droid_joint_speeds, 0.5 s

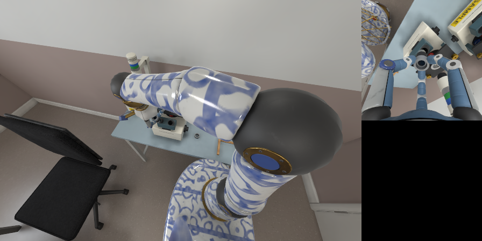R joints -56 7 9 105 -20 63 67, 309 346 264, 31 -3 -95, 95 12 30, 27, tips 0 -22 146, 18 10 146, -19 11 145. Torso joints 464. Base. Camera 10 164 717, 55 11 -83, 19 -98 0

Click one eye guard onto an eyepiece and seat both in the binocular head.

[0.04, 0.08, -0.02, 0.01, 0.00, -0.09, -0.04, 0.92, 0.000, 0.000, 0.000, 0.002, -0.002, 0.000, 0.000, 0.000, 0.000, 0.000, 0.000, 0.000, 0.000]
